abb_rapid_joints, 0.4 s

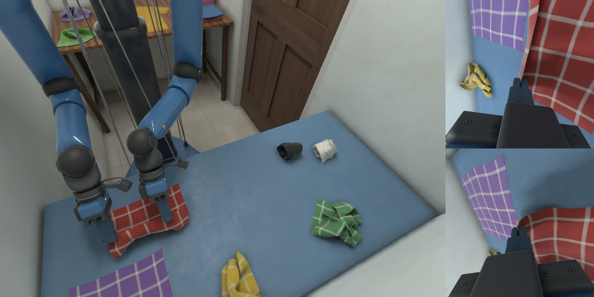R joints -10 -6 103 -5 -59 98, 532 -154 823, 61 3 -79, -79 -4 -62, 3. L joints -36 4 92 -25 -66 -47, 525 1 824, 62 3 -79, -79 -4 -62, 2. Torso joints 699. Base. Camera 786 62 1444, -57 22 -79, 33 94 2
T_ROB_R: MoveAbsJ [-9.7,-5.9,102.6,-4.6,-59.0,97.8], vmax, fine, tool0;
T_ROB_R: g_MoveTo 2.6;
T_ROB_L: MoveAbsJ [-35.8,3.5,92.3,-24.8,-66.4,-47.2], vmax, fine, tool0;
T_ROB_L: g_MoveTo 2.0;
Set_torso [699.4];
Set_base [0.0,0.0,0.0];

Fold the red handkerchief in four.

T_ROB_R: MoveAbsJ [-10.0,-6.8,96.3,-7.5,-44.1,100.1], vmax, fine, tool0;
T_ROB_R: g_MoveTo 5.7;
T_ROB_L: MoveAbsJ [-36.5,3.2,85.9,-33.3,-55.6,-39.8], vmax, fine, tool0;
T_ROB_L: g_MoveTo 5.2;
